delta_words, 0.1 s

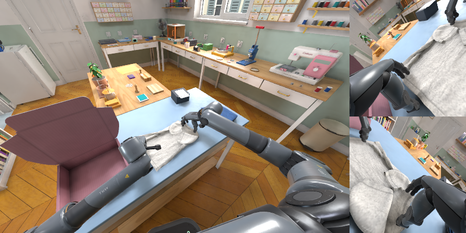R 91 554 496, -4 100 3, -76 -5 64, 69, tips 17 3 124, 27 87 125, 6 89 125, -16 82 121. L -161 551 326, 1 100 0, 31 0 -95, 75, tips 17 -1 123, 28 -93 125, 6 -92 125, -17 -93 121. Base. Head -14 43. Camera 579, 0 68 73, 100 0 0

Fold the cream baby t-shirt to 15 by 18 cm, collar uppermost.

R left 1 up 8 near 1 open 10t500495500i501508500m500506500r499514500 L left 1 up 11 away 1 open 1t500501501i500500500m500499500r500500500 B500500500 E501500
